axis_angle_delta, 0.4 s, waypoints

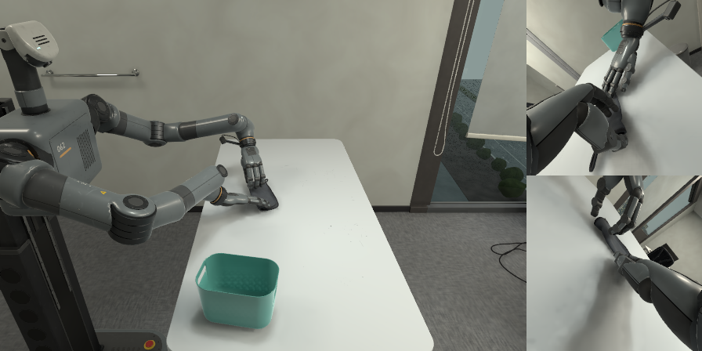R 568 124 -24, 21 -3 -98, 80 57 16, 30, tips 58 103 74, 33 144 95, 6 154 100, -22 144 97. L 593 289 32, 4 -13 -99, -34 93 -14, 47, tips 17 -15 124, 26 -78 125, 6 -79 125, -15 -79 121. Camera 658 -917 711, -1 88 -47, 100 1 -1

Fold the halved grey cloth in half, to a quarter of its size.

right position: -0.1 0.0 -0.2; rotation: -0.67 0.68 -0.32 0.5; gripper: 2.8; thumb: 0.0 0.1 0.0; index: 0.0 -0.3 0.4; middle: 0.0 -0.2 0.2; ring: 0.0 0.0 0.0
left position: 0.0 -0.1 -1.9; rotation: 0.93 0.36 -0.06 2.3; thumb: 0.0 0.0 0.0; index: 0.0 0.0 0.0; middle: 0.0 0.0 0.0; ring: 0.0 0.0 0.0
